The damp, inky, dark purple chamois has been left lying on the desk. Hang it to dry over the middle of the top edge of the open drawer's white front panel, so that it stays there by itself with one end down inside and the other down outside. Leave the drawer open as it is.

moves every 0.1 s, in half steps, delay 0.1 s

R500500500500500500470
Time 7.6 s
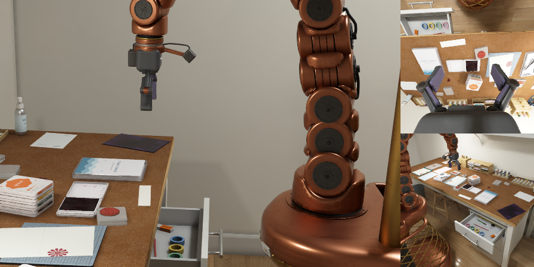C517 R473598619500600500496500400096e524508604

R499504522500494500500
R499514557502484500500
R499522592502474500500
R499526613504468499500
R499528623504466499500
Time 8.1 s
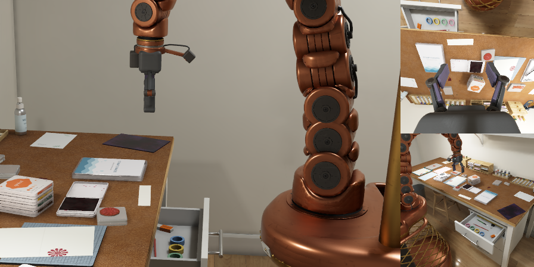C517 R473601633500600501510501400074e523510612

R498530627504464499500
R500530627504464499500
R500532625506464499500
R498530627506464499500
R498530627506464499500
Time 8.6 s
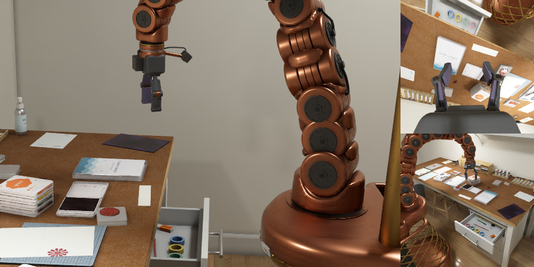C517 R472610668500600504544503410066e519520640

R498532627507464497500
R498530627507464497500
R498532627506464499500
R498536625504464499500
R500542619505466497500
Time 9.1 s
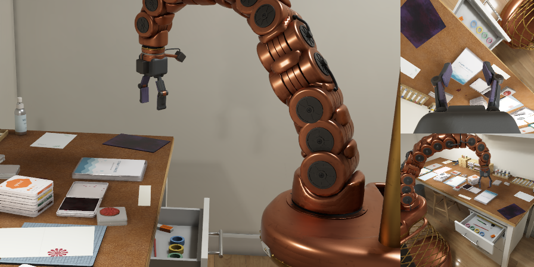C517 R472618701500600506570504429066e512535659

R498546615507466497500
R500548609507468497500
R498554598507470497500
R496558587507472497500
R498562580504474499500
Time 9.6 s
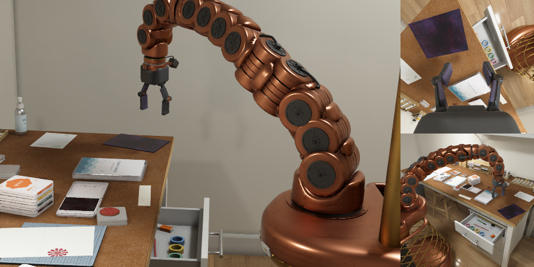C517 R471631728501600510587504451066e502555673

R498568571502478498500
R499566559502482498500
R497546538
R498524518502496500500
R498506508
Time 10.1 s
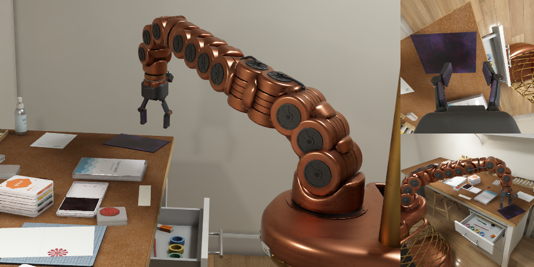C517 R471644740501599510593503462066e498573683

hold
hold
R500534498
R502566498
R502572500
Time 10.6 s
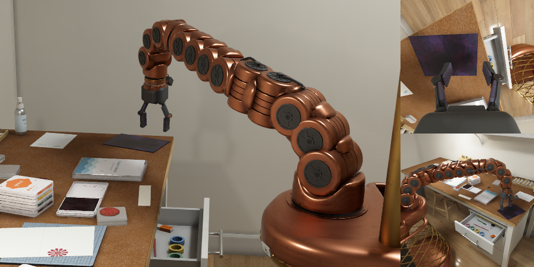C517 R471651741501599510593503463066e498577683

R500554500
R498542500
R500530498
R500514498
hold
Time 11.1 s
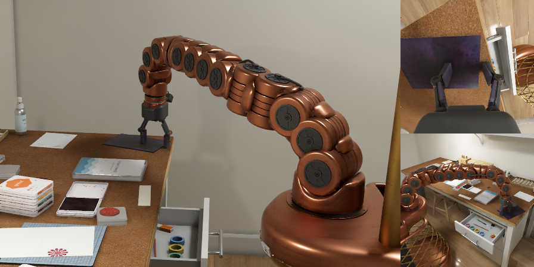C517 R471660741501599511593503462066e498581684

hold
R500506498502500502460
R500504498502500502460
R500504498500500500460
R498504500500500500460
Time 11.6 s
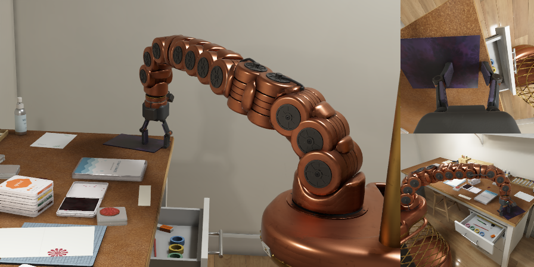C517 R472660740501599511593503463058e498580684

R496506501502500502460
R498508500502500502490
R496508501502500500490
R498510502500500500490
R498508500500500500490
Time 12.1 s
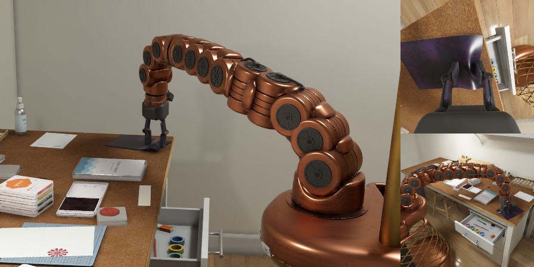C517 R472659740501599511593503463035e498580684

R500506500500500500490
R503490497500500500490
R506468493500498500490
R508432492500498500490
R511406488500496502490
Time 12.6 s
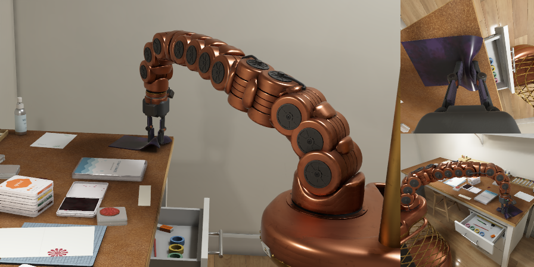C517 R472652739500599511593504463016e500573682

R513396487499490504492
R516396483499486504495
R520402474501484504495e537418472
R525412463501486506500
R528436449499488506500
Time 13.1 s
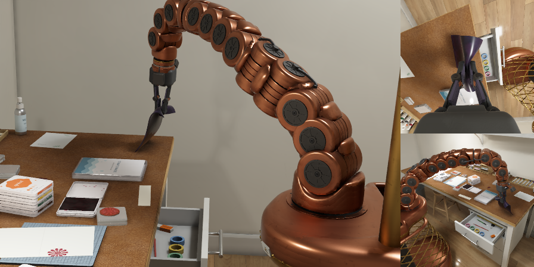C517 R477627733494599512596509474007e510551676

R533456446499488504500
R532472442499488504500
R535486436499488504500
R536498430499488504500
R538504423499488504500
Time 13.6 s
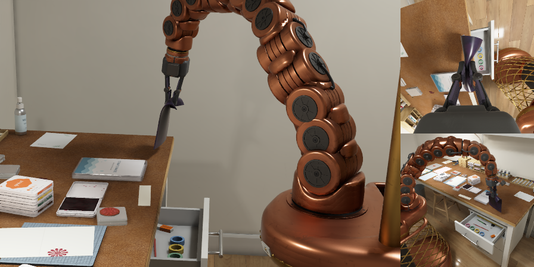C517 R486621717489599512598513485007e528535668

R541506421499488506500
R539508427499488506500
R536508434499488504500
R530508441500490502500
R526506450500494502500
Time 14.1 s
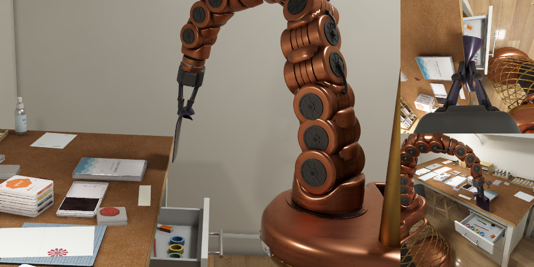C517 R495623699484598512599517495007e543528659

R518504465
R514502474498498502500
R507500487
hold
hold
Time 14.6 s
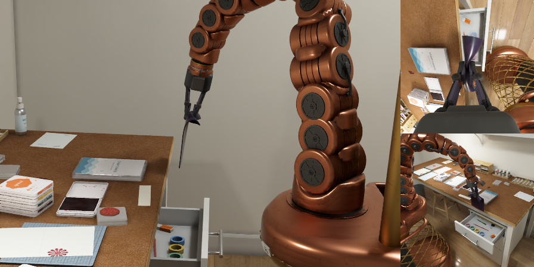C517 R498624693483598511598518497007e548526656

hold
hold
hold
hold
hold
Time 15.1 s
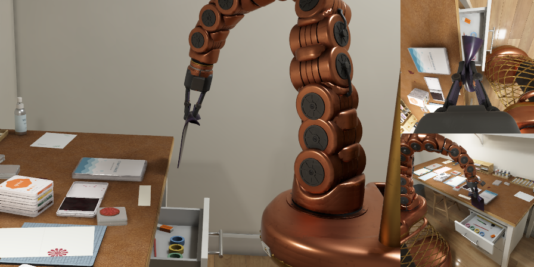C517 R498624693483598511598518497007e547526657

R500528500
R500556500
R502584498
R505596497
R502606500
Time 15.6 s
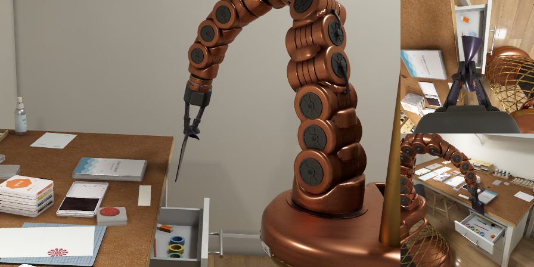C517 R498639693483598511598517497007e543535662

R502608500
R504608499
R503606497
R502606498
R506602499
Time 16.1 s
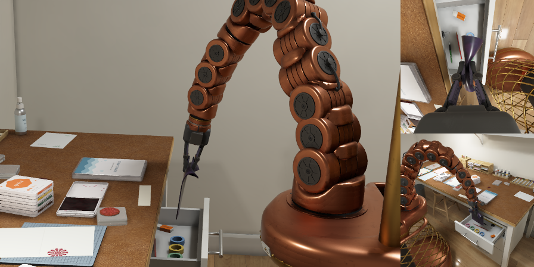C517 R499668693483598510598517497007e534553671

R515596499501502496500
R527588500502500492500
R539574499501500488500
R548560499501500488500
R552548497501500488500
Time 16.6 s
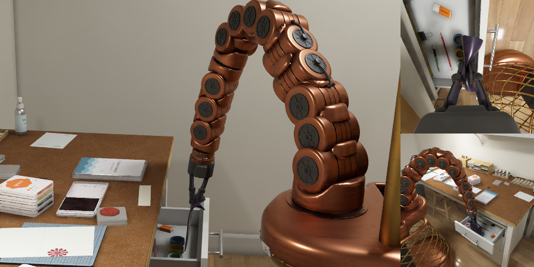C517 R505688693490599510599511497007e527567675

R552540497500500490500
R548536497500500490500
R542536497500500490500
R535532498500500492500
R533526499501502494500
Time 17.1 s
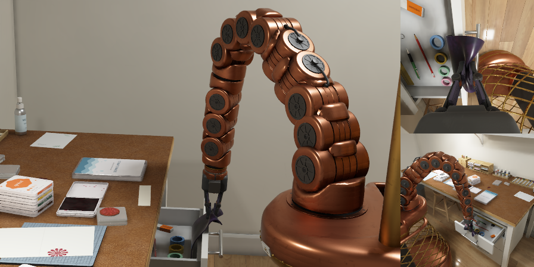C517 R518699692499599510600501497007e524577678

R525518498
R515512497500500498500
R506506501
R502502502
hold
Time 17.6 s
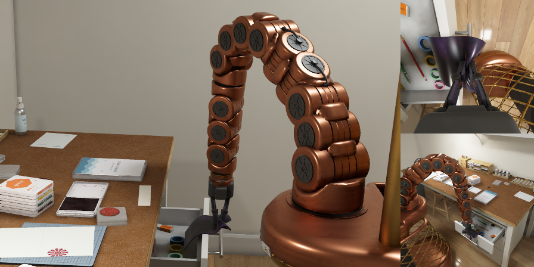C517 R522702692500599510600500497007e524580678

hold
hold
hold
R516500500500500500540
R531500499500500500540
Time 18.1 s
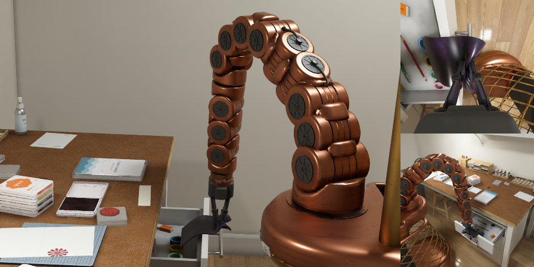C517 R523702692500599510600500497008e524580678

R525500499500500500540
R508496500500500500540
R502474500
R502448500
R504422501
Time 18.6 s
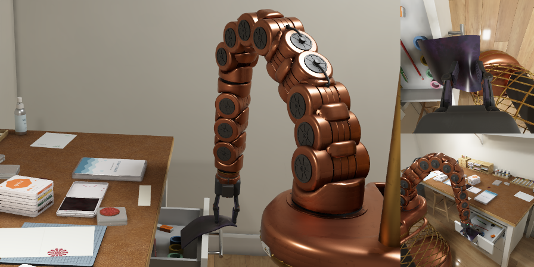C517 R526697692500599511600500497046e529574678

R509408498
R515398499
R515404497e550416470
R513428497e536440475
R507458497e524466487
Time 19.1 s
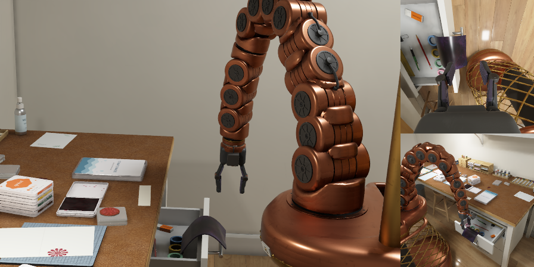C517 R529673692500599511600501497054e541553671

R504482499
hold
hold
hold
hold
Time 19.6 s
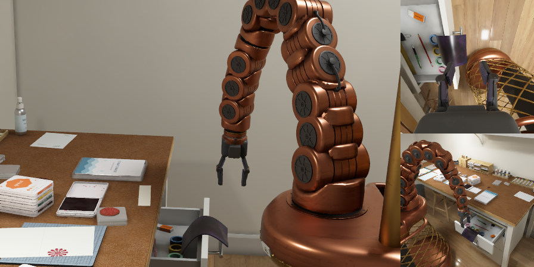C517 R530671692500599510600500497054e542551670

hold
hold
hold
hold
hold
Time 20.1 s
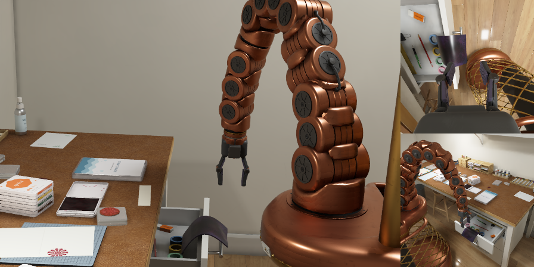C517 R530671692500599510600500497054e542551670

hold
hold
hold
hold
hold
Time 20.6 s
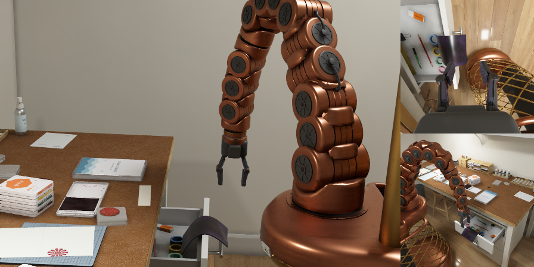C517 R530671692500599510600500497054e542551670

done
